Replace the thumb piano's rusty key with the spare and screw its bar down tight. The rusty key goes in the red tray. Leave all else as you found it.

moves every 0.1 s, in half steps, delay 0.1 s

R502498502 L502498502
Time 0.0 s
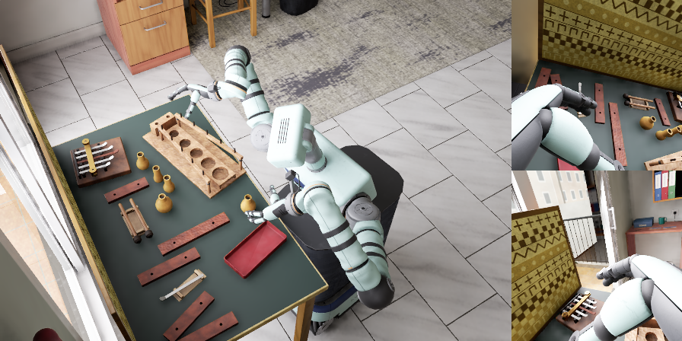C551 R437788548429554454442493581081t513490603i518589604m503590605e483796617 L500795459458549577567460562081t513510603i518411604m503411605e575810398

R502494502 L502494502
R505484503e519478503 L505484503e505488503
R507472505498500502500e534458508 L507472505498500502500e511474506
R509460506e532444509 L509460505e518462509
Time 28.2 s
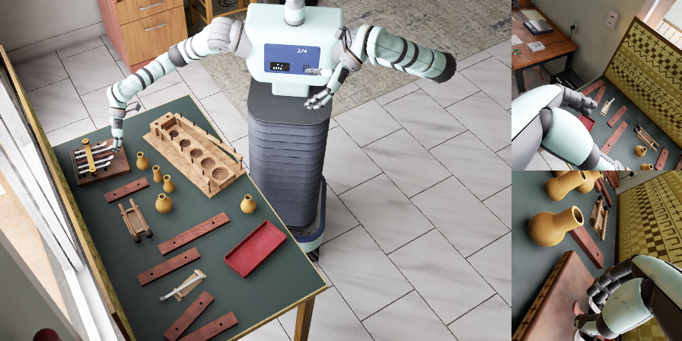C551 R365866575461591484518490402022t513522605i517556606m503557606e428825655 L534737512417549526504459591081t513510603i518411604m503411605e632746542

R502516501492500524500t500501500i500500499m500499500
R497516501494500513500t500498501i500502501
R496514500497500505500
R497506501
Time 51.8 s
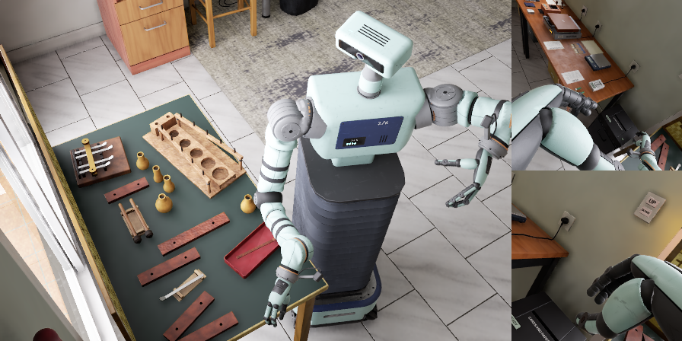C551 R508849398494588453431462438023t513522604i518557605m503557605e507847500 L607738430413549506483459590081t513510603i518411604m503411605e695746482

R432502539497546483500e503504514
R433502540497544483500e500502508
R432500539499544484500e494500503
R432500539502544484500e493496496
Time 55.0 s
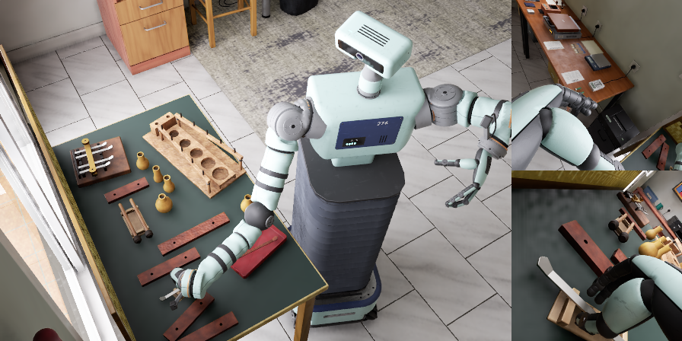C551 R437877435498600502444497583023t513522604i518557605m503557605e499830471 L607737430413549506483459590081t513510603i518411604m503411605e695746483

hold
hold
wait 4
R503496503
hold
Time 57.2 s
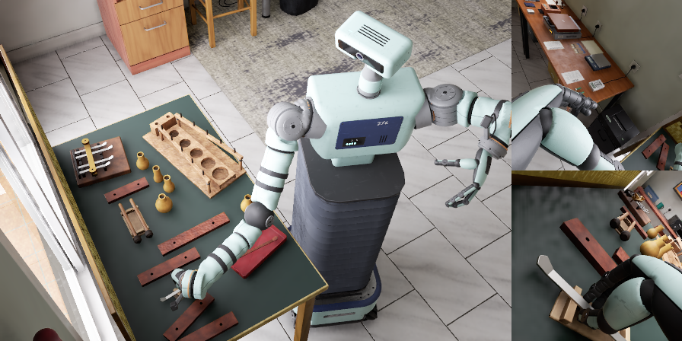C551 R437878435498600502444497583007t513528604i518547605m503548605e500831472 L607738430413549506483459590081t513510603i518411604m503411605e695746483

Ri499494498m501497498
hold
hold
Rt501506498i500495498m500497499
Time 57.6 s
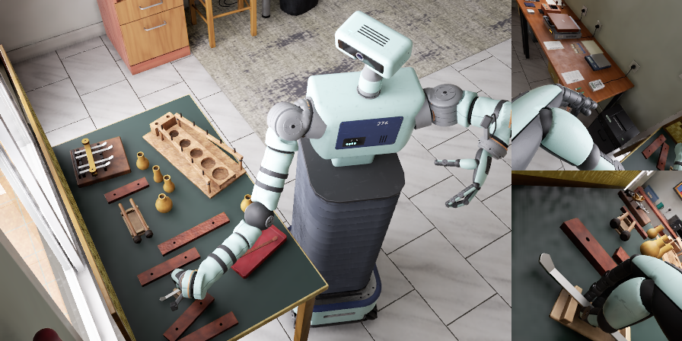C551 R437878435498600502444497583006t513529604i517547605m504548605e500831472 L607738430413549506483459590081t513510603i518411604m503411605e695746483

Rt500502500i500499500m500499500
Rt500499500i500501500m500501500
Ri500502500m500502500
Rt500499500i500502500m500503500
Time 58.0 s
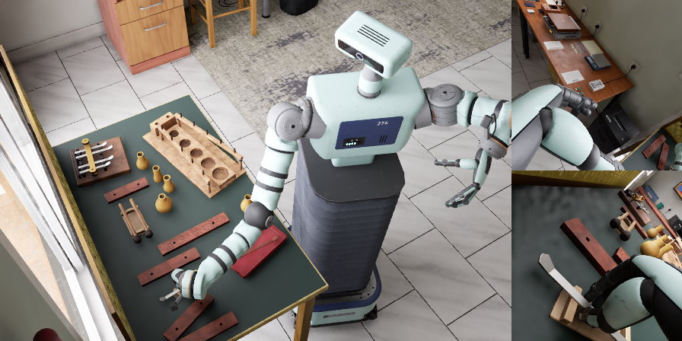C551 R437878435498600502444497583009t513527604i518549605m504549605e500831472 L607738430413549506483459590081t513510603i518411604m503411605e695746483

Rt500498500i500503500m500503500
Rt500497500i500503500m500503500
Rt500498500i500504500m500503500
hold
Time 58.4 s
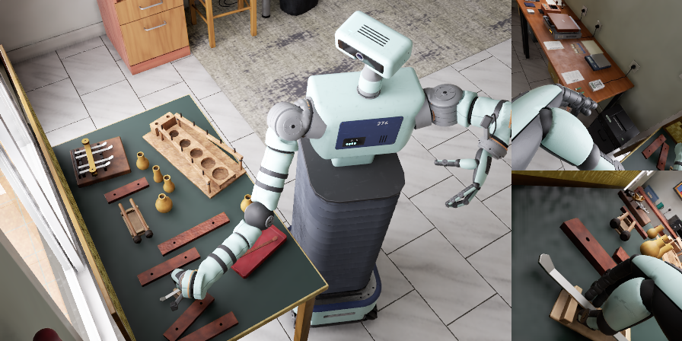C551 R437878435498600502444497583015t513525604i518552605m504552605e500831472 L607738430413549506483459590081t513510603i518411604m503411605e695746483

Rm500502500
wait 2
Rt500505500i500494500m500496500
hold
Rt500505500i500494500m500495500
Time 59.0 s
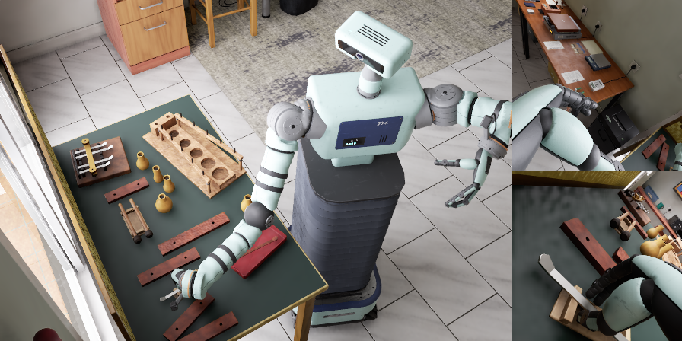C551 R437878435498600502444497583015t513526604i518553606m504554605e500831472 L607738430413549506483459590081t513510603i518411604m503411605e695746483

Rt500504500i500494500m500495500
Rt500499500i500499499m500495500
Rt500502499i500497499m500500499
Rt500508498i500495498m500500499
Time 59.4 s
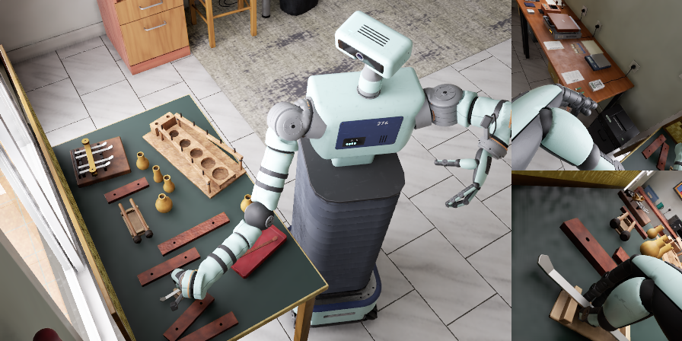C551 R437878435498600502444497583008t513527605i518548606m504548606e500831472 L607737430413549506483459590081t513510603i518411604m503411605e695746483

Rt501512496i500493498m500500499
Rm500498499
Rm500497499
Rt501509498
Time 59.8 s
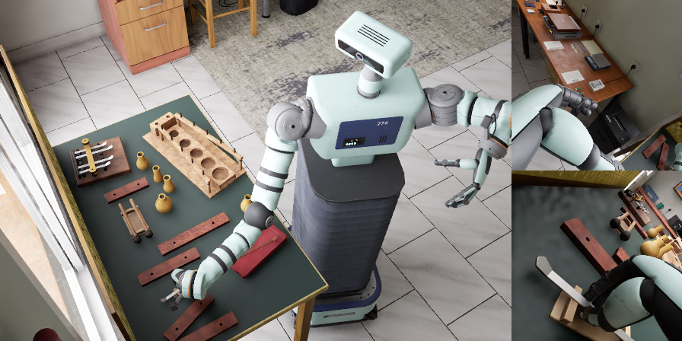C551 R437878435498600502444497583006t513530604i518548606m504549605e500831472 L607738430413549506483459590081t513510603i518411604m503411605e695746483

hold
hold
R501490501e494500503
R501480501
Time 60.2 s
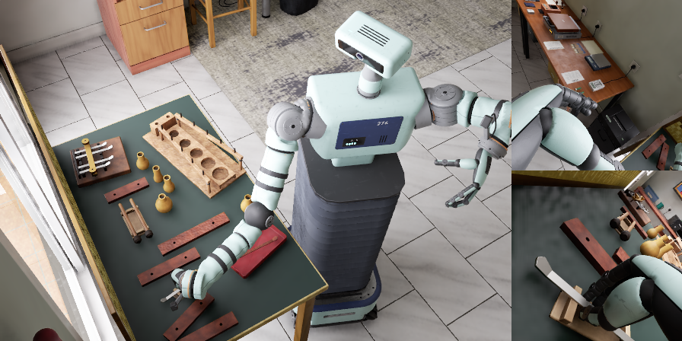C551 R437878435498600502444497583006t513530605i519547606m504549605e499831472 L607738430413549506483459590081t513510603i518411604m503411605e695746483

R500466503
R500456503
R500454503
R501460501
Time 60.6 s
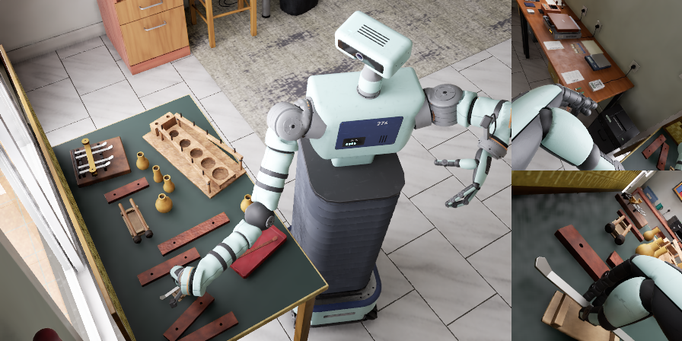C551 R437870435498600502444497583006t513530605i519547606m504549605e501830471 L606737430413549506483459590081t513510603i518411604m503411605e695746483

R501474501
hold
hold
Rt502509497
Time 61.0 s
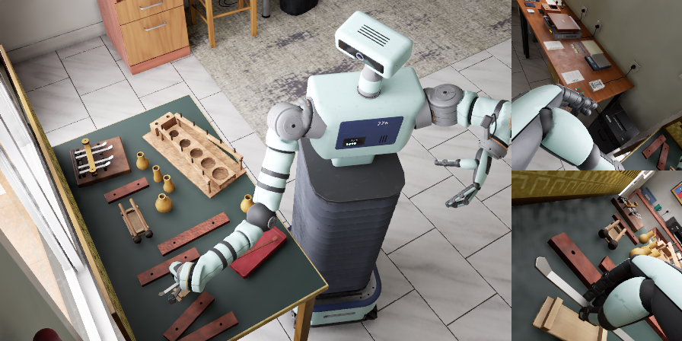C551 R437866435498600502444497583006t513530605i519547606m504549605e501830470 L607738430413549506483459590081t513510603i518411604m503411605e695746483

R500494503500498500500
R500478506499484501500
R499464507496470501500
R498454510496462501500
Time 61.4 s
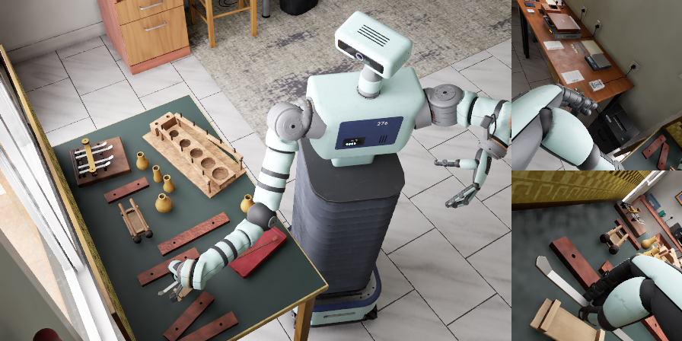C551 R437864435498600501437498578006t513530605i519547606m504549605e502831471 L606738430413549506483459590081t513510603i518411604m503411605e695746483

R498450510497458503500
R497454511497456506500e485526548
R497460511497456506500e478524552
R496464513499456504500
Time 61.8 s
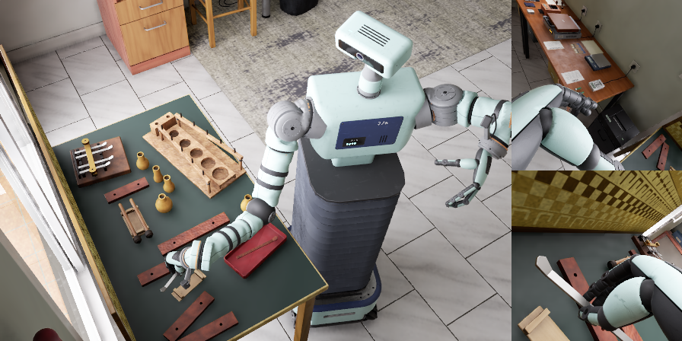C551 R436854437495600497416497554006t513530605i519547606m504549605e501837480 L607738430413549506483459590081t513510603i518411604m503411605e695746483

R497470514500456506500
R497474514499456507500
R497476514499456507500
R498480516501456507500
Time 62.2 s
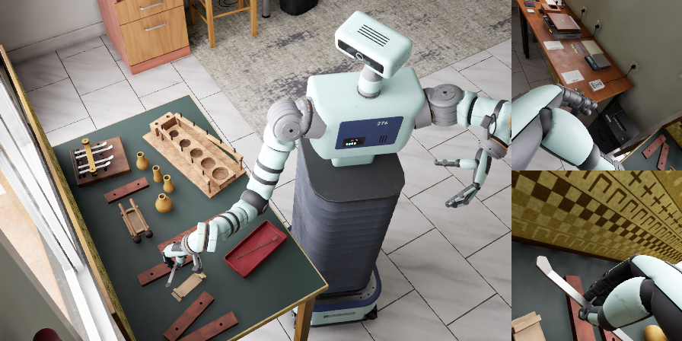C551 R435848439491599494403493522006t513530605i519547606m504549605e496841492 L607738430413549506483459590081t513510603i518411604m503411605e695746482

R498482516501456507500e463502568
R497484517501458507500e457498573
R497486517501458507500
R500488517500456508500
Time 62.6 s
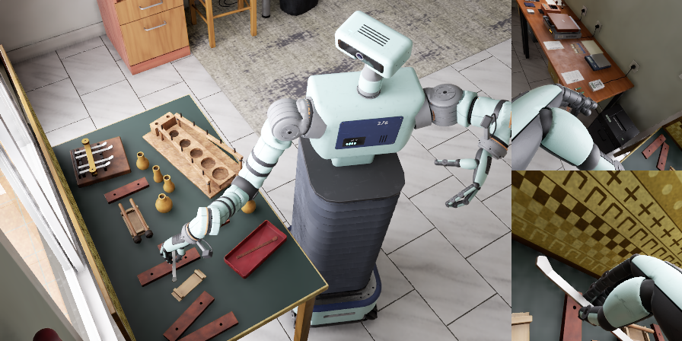C551 R434845442487599493401487489006t513530605i519547606m504549605e488842507 L607738430413549506483459590081t513510603i518411604m503411605e695746482

R500488517501456510500
R500488520503458511500
R500488520503458511500
R503490520503458511500
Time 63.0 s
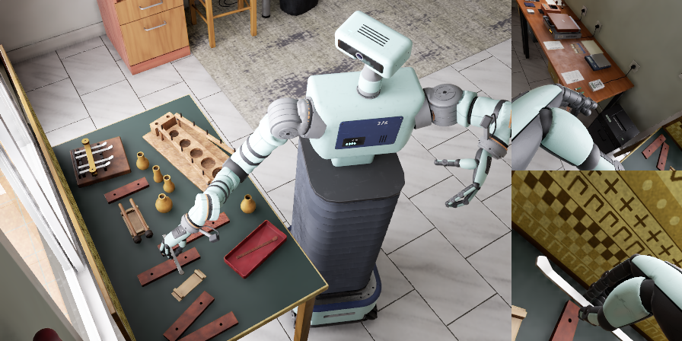C551 R434843446482598489414479454006t513530605i519547606m504549605e478837527 L606737430413549506483459590081t513510603i518411604m503411605e695746482

R504492521503458511500
R504492521504458513500e470456572
R504494521504458513500
R505496523506458514500
